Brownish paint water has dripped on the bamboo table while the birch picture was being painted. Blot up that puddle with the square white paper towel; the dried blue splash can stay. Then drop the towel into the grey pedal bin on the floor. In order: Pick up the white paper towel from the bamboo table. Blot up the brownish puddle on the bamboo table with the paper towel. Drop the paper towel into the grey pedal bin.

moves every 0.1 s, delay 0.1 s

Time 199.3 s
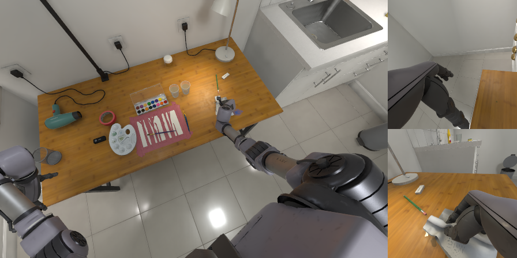C569 R547722381470578555592507539000t515528624i520542622m505545562r488543556l472540551e563647277 L349666249497600506535496594096t515512623i526395624m505394625r484394622l460398603e414619208

R484501481
R492501477
R503502475
R512502476
R521502483
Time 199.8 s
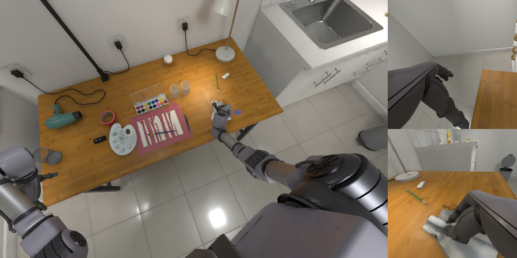C569 R543722371470578556592507539000t515528624i520542622m505545562r488543556l472540551e562649268 L349666249497600506535496594096t515512623i526395624m505394625r484394622l460398603e415619208

R528502491
R530502502
R527502513
R518502522
R509501528
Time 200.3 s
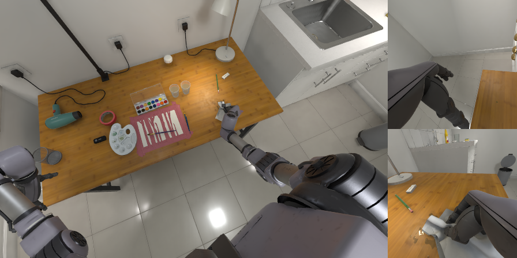C569 R555722371470577555592508539001t515528624i520542622m505545562r488543556l472540551e572649265 L349666248497600506535496594096t515512623i526395624m505394625r484394622l460398603e414619208

R498501528
R487501525
R477501516
R471501506
R471501494
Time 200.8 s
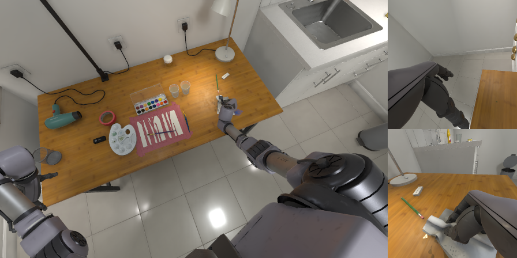C569 R550722383470578555592507539000t515528624i520542622m505545562r488543556l472540551e564646278 L349666249497600506535496594096t515512623i526395624m505394625r484394622l460398603e414619208

R475501485
R484501478
R493502473
R505502472
R515502474
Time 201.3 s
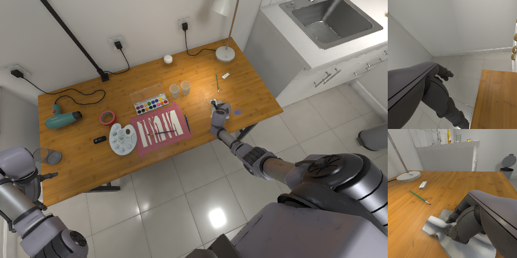C569 R541722373470578556592507539000t515528624i520542622m505545562r488543556l472540551e560649271 L349666249497600506535496594096t515512623i526395624m505394625r484394622l460398603e415619208

R524502483
R530502492
R531502503
R527502514
R519502514
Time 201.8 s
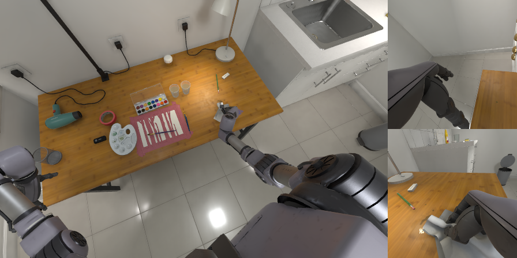C569 R553722369470577556592508539000t515528624i520542622m505545562r488543556l472540551e571650264 L349666248497600506535496594096t515512623i526395624m505394625r484394622l460398603e414619208

R510502508
hold
hold
hold
R505501509
